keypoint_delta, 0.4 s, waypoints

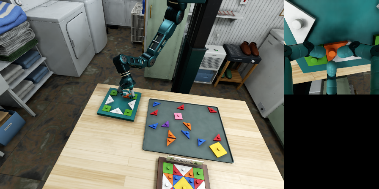R -69 695 646, 0 100 0, -61 0 80, 23, tips 0 -20 136, 17 10 136, -17 10 136. Base. Camera 732, 3 73 69, 100 -4 0

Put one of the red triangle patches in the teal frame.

R549463449495500492504500508t500500500i500501500m500501501 B500500500
